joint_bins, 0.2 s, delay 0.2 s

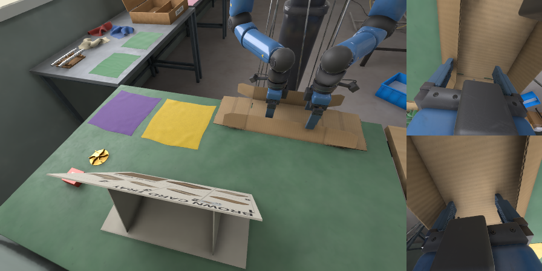R joints -37 -16 109 1 -94 -52, 277 -62 15, -1 0 -100, 100 -1 -1, 93. L joints -30 -14 113 0 -98 -60, 313 80 45, 2 0 -100, -100 0 -2, 94. Torso joints 751. Base. Camera 911 -94 578, -59 -27 -76, -32 94 -9

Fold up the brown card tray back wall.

128 128 127 128 129 128 255 128 127 126 128 131 128 255 128 128 128 128
